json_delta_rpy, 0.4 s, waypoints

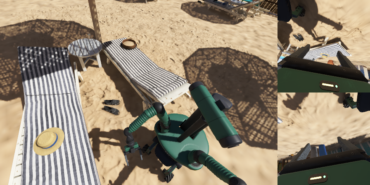R 501 -152 620, 26 69 -68, -93 36 0, 110. L 506 163 619, 23 -71 -66, 95 32 -1, 110. Base. Camera 641 -78 1742, -45 -42 -79, -75 66 8

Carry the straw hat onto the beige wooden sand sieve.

{"right": {"position": {"x": -0.2, "y": -0.5, "z": 0.1}, "rotation": {"roll": 0.0, "pitch": -0.1, "yaw": 0.0}}, "left": {"position": {"x": -0.2, "y": -0.3, "z": 0.3}, "rotation": {"roll": -0.1, "pitch": 0.0, "yaw": 0.0}}, "base": {"forward": 96.9, "left": -28.5, "turn_left": -0.1}}
